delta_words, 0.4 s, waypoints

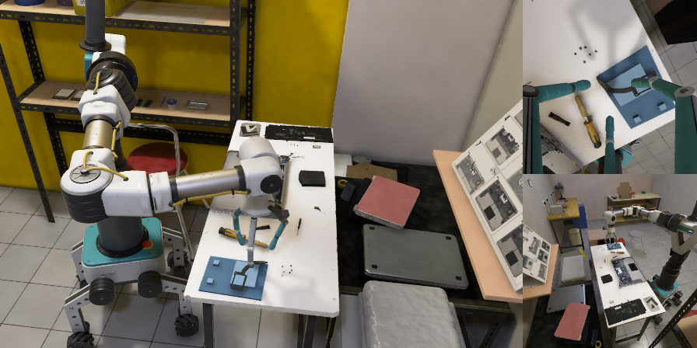R 18 863 843, 1 100 0, -95 1 -33, 77, tips 0 -42 196, 40 23 199, -40 23 199. Camera 1668, 2 59 81, 100 -4 0

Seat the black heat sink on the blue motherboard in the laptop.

R left 42 down 34 near 66 tipaway 0 close 30t500512473i485491470m514492469
